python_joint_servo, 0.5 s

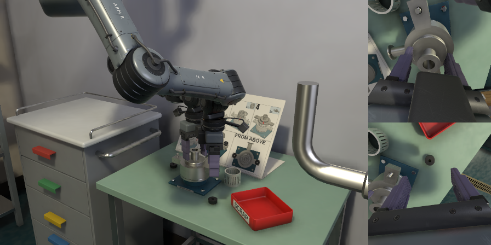R joints 24 31 -52 87 -75 -51 -55, 372 -179 132, 0 0 -100, -10 -99 0, 78. L joints 3 -3 -45 79 2 -84 -20, 331 -43 114, 0 1 -100, -89 -45 0, 62. Torso joints 688. Base. Camera 218 -1106 593, 7 94 -32, 100 -8 -1
right.servo_j([0.414, 0.533, -0.901, 1.511, -1.306, -0.896, -0.965])
right.gripper.move(0.078)
left.servo_j([0.050, -0.054, -0.785, 1.385, 0.034, -1.465, -0.350])
left.gripper.move(0.062)
torso.move(0.688)
base.move(0.000, 0.000, 0.000)

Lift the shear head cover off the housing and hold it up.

right.servo_j([0.414, 0.534, -0.902, 1.511, -1.306, -0.896, -0.968])
left.servo_j([0.043, -0.052, -0.777, 1.382, 0.033, -1.448, -0.351])
left.gripper.move(0.020)
